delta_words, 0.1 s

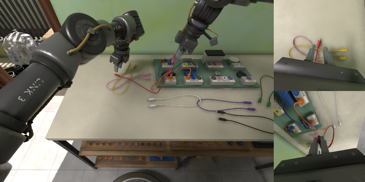R 169 346 476, -28 96 5, -18 0 -98, 10. L -106 469 561, -23 97 12, 48 0 88, 28. Base. Camera 536, 0 77 64, 100 0 0

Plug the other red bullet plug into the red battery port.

R left 1 tipaway 0 close 10 L left 14 down 30 away 7 cw 2 B500500500
